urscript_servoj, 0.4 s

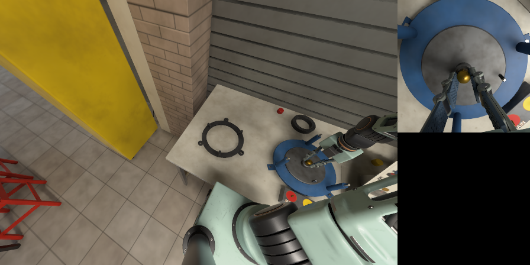R joints 41 36 20 114 -21 33 -150, 431 -187 84, 0 0 -100, -60 -80 0, 24. Torso joints 390. Base. Camera -21 168 711, 45 25 -86, 49 -87 0
servoj([0.7195, 0.6224, 0.3449, 1.9951, -0.3704, 0.5833, -2.6184])
rq_move(210)
set_torso([0.390])
set_base([0.000, 0.000, 0.0000])

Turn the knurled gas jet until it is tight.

servoj([0.5613, 0.5990, 0.1491, 1.9954, -0.1618, 0.5593, -1.9660])
rq_move(255)
